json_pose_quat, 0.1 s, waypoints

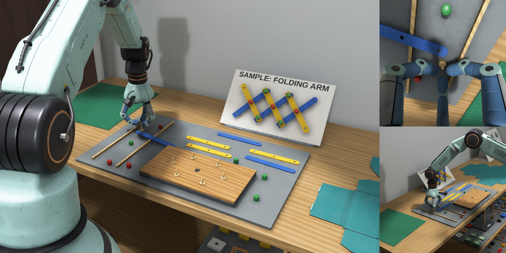R 539 212 40, -1 0 -100, 25 97 0, 15, tips 0 -16 132, 13 8 133, -13 8 133. Base. Camera -335 -472 618, 76 44 -47, 49 -87 -1
{"arm": {"position": [0.539, 0.212, 0.040], "rotation": [0.004, -0.124, -0.992, -0.001], "gripper": 0.015, "thumb": [0.000, -0.016, 0.132], "index": [0.013, 0.008, 0.133], "middle": [-0.013, 0.008, 0.133]}, "base": [0.000, 0.000, 0.000]}

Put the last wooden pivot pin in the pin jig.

{"arm": {"position": [0.539, 0.213, 0.022], "rotation": [0.003, -0.125, -0.992, 0.002], "thumb": [0.000, -0.015, 0.133]}, "base": [0.001, 0.001, 0.000]}
